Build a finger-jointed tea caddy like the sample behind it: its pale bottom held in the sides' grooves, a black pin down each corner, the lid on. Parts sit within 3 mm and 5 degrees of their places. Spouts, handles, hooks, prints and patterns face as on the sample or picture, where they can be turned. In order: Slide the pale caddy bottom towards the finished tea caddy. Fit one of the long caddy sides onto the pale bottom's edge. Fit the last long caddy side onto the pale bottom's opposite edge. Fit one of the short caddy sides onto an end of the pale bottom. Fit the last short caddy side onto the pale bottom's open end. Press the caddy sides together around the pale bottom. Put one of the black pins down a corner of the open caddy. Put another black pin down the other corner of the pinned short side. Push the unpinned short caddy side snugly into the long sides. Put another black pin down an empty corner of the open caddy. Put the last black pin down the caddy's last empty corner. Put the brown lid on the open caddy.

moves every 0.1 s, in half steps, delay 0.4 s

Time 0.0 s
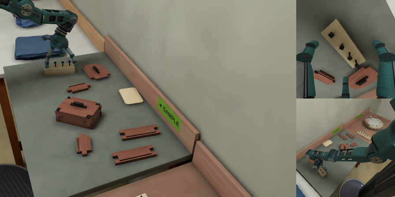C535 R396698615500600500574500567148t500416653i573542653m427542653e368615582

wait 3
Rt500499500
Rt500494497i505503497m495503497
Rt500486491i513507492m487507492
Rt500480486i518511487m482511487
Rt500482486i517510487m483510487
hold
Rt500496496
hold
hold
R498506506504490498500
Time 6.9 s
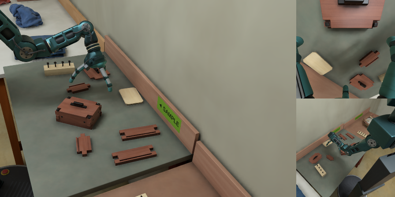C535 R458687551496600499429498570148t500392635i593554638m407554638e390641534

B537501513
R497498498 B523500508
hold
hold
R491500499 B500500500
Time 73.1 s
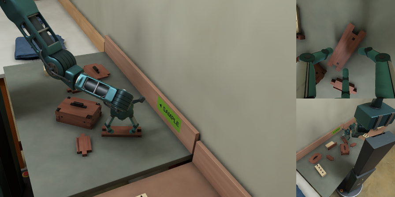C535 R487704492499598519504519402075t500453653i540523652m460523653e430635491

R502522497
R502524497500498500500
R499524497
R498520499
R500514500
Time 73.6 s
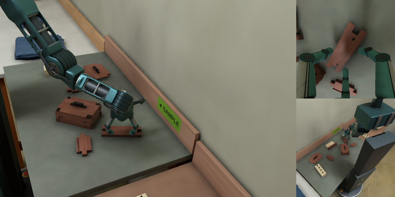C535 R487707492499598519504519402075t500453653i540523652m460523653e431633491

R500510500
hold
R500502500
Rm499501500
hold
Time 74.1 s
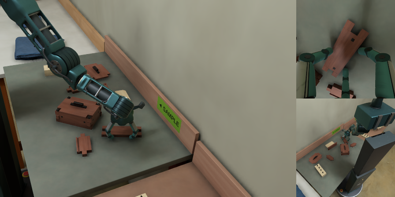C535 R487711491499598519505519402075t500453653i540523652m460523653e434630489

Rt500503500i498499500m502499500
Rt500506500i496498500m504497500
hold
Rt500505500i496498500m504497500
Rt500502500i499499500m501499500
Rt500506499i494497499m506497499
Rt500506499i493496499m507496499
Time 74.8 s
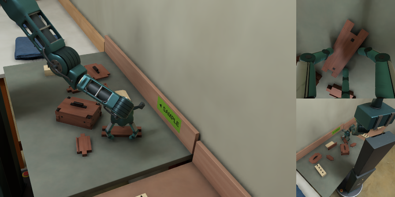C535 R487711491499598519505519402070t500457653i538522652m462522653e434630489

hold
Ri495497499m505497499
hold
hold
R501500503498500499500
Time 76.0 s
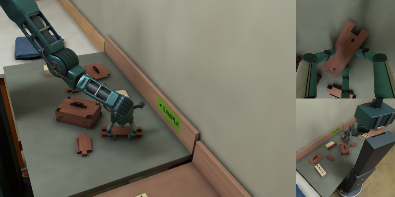C535 R487711492499599514505514401061t500460653i533519652m467519652e431635493

R499494509477500499500
R499494509477500499500
R499494509477500499500
R501494510475500498500
R501494510475500498500
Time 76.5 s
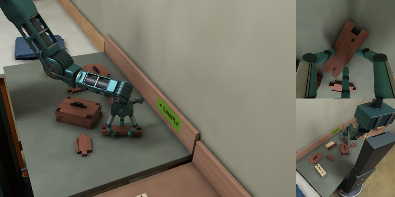C535 R487709494501600493505493400061t500460653i533519652m467519652e425641501

R500496512477500499500
R500496512477500499500
R501496510477500499500
R499496509477500499500
R498498511475500498500
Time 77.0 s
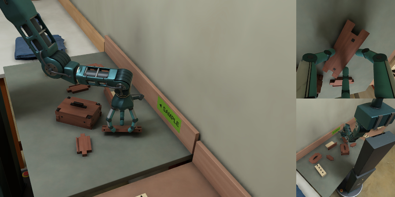C535 R486707495502596471505471404061t500460653i533519652m467519652e422643508

R500498512475500498500
R500498512477500499500
R500498512477500499500
R500500512478500497500
R500500512478500497500i497498499m503498499
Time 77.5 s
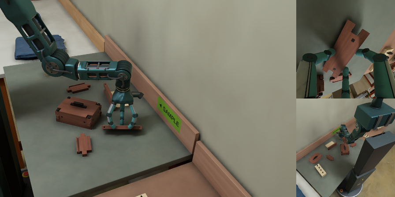C535 R486705498503587451505451413061t500460653i533519652m467519652e420645514

R500500512477500499500
R500500512477500499500
R500502512477500499500
R500502512477500499500m504498499
R500502512477500499500
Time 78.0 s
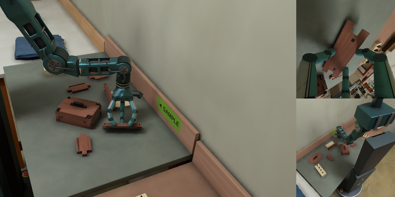C535 R486704500503575434504434425061t500460653i533519652m467519652e420644519

R500502512477500499500
R500502512479500499500
R500502507484500499500
R499502504489498498500
hold
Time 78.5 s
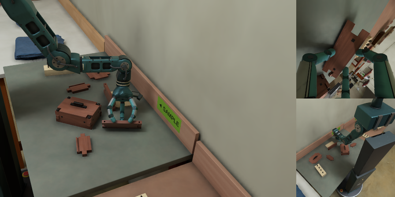C535 R486704503504559420503419441061t500460653i533519652m467519652e422643525

R500500500500500500500
hold
hold
R501502503497500501500
R501504503496500499500
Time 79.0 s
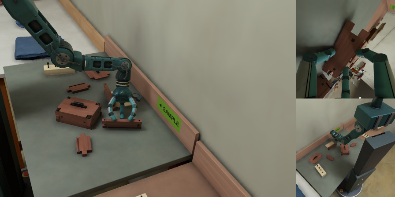C535 R486704504505550414502414450061t500460653i533519652m467519652e423642527

R501504503494500498500
R501506503496500499500
R499506502497500501500
R500506500t500506498
R500506500500500500500t500504499i498499500m503499500
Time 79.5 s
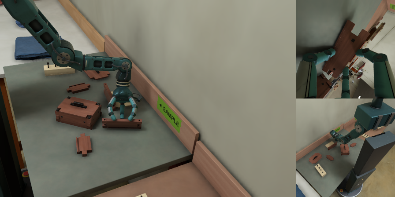C535 R486704504505549413502413451061t500460653i533519652m467519652e424641528

Rt500501499i500500501m500500501
R499506502t500499500i502501501m499501501
Rm499501500
R499506504m499501500
R498506506
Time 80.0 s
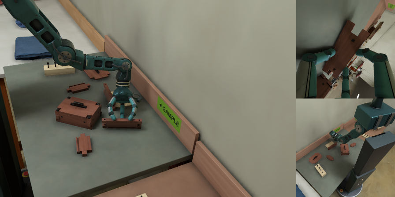C535 R486704505505546411502411454062t500460653i534519652m466520652e424641528

R499506509i502501500m499501500
R499506509
R499506509
R497506508
R498506506
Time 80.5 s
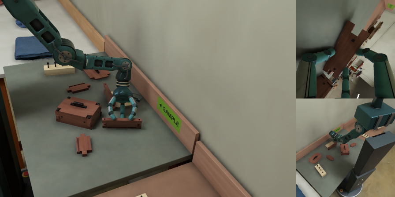C535 R486704506505546411502411454064t500459653i535520652m465520652e425641529

hold
R499506502
Ri499499500m502499500
hold
hold
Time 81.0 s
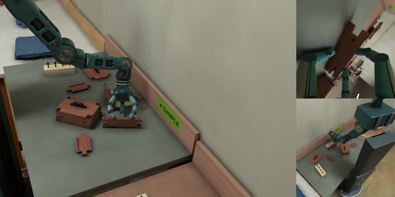C535 R486704507505546411502411454067t500459653i536521652m463521652e425640530

R499506502i498499501m503498501
R498504503
R499502504i498499500m503498500
R498500506i497499500
R498492506i497498499m503498499
R498484506t500503500i496498499m505497499
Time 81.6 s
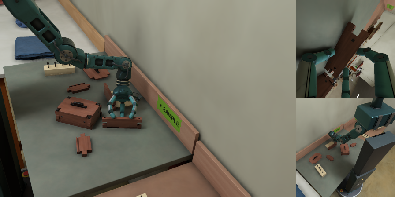C535 R486704508505546411502411454066t500459653i536521653m464521653e425640530

R500476507505502496500t500509500i493496500m507496500
R500470507513506492500t500512500i490494500m510494500
R500468500526514481500t500502500i498499500m502499500
R502468494540524471500t500505498i493496498m507496498
R499472490550532468500t500505500i496498500m503498500
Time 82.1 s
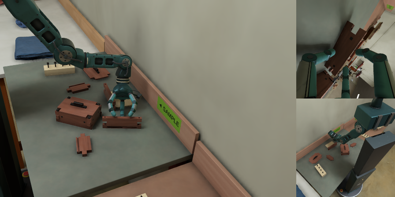C535 R486701510505548412501412452057t500463653i532518652m469518652e423641530

R500476488555538467500t500504499i496498499m504498499
R502482487557542468500t500504499i496498499m504498499
R502488487556546472500t500499500i500500501m500500501
R502494487555548478500t500503499i497498499m503498499
R502500487556550484500t500499501i501500501m499501501
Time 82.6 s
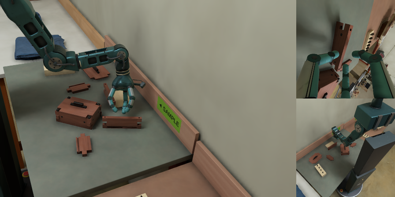C535 R486694509502576435469438428038t500473652i523514652m477514652e415647521

R500506486554550487500t500501500i498499499m502499499
R500510486549546491500t500502500i496498499m504498499
R499510490538536496500t500499500i499500500m500500501
R502506494525524497500t500499501i502501501m498501501
R501504498513512499500t500499501m497502501
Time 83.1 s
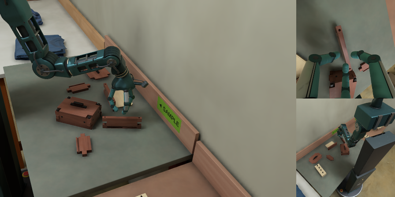C535 R486694507500598480428486432034t500473652i522513652m478512652e409649512

R500502500
hold
hold
hold
R500506500
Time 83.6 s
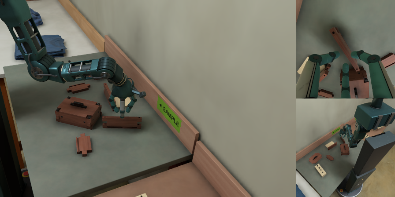C535 R486695506500600501416501446035t500474652i522513652m478513652e407649510

R500512500
R500518500499500502500
R500522500
R500524500
R500522500
R500520500
R500518500
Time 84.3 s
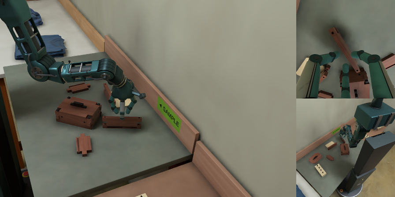C535 R486698506499600500416500446035t500474652i522513652m477513652e407649510

R500514500
R500508500
hold
hold
Rt500503500i498499500m502499500
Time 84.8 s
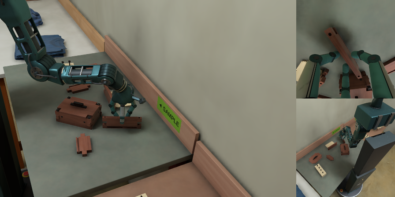C535 R486704506499600500416499446035t500474652i522513652m477513652e407649510

Rt500505500i496498500m504498500
Rt500505500
Rt500505500i496498500m504498500
Rt500504500i496498500m504498500
Rt500502499i498499499m502499499
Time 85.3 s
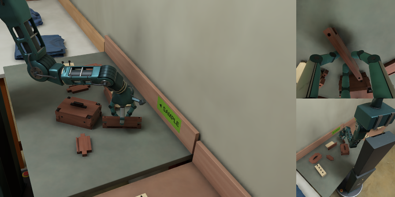C535 R486704506499600500416500446031t500476652i521512652m479512652e407649510

Rt500505498i493496497m507496497
Rt500505498
hold
hold
R500494500
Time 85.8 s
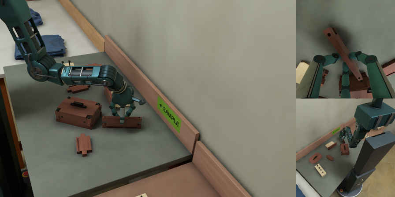C535 R486704506499600500416500446021t500482652i517510652m484509652e407649510

R500486500498498499500
R501478503501490496500
R501476510503480492500i493496497
R501478517505460489500
R503484525506442483500
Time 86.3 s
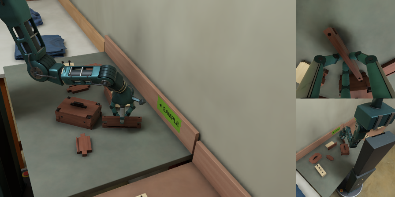C535 R486703506500600500416500445018t500484651i517510652m486508651e407649510

R504488531505430477500
R505494537503424473500
R508496536501420469500
R508496536498420470500
R509496537493424467500
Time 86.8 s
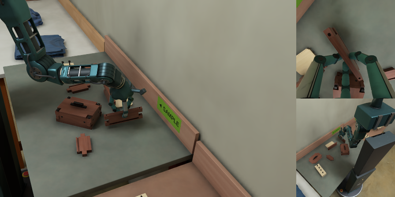C535 R487698511512599505445511417018t500483651i516509652m486508651e406649509

R511498538490424465500
R511498538485424464500
R511498538483426463500
R509496537479428463500
R508494536477430461500
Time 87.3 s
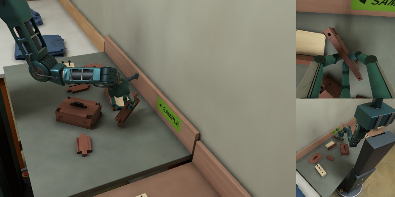C535 R490697521532593517516512402018t500484651i516509652m486508651e409649509

R506488535476430460500m504499499
R503486533471432460500m504499499
R500482533468434460500m504499499
R496478531467434459500m504499498
R493472529464434460500i494497497
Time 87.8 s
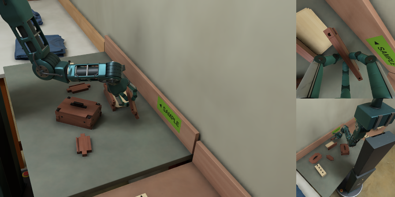C535 R492696531549583527571480433018t500484651i516509652m486508651e411648511

R491468528461436461500
R490466527460436462500
R486466525459438464500
R483466522455438466500
R485468523452438471500
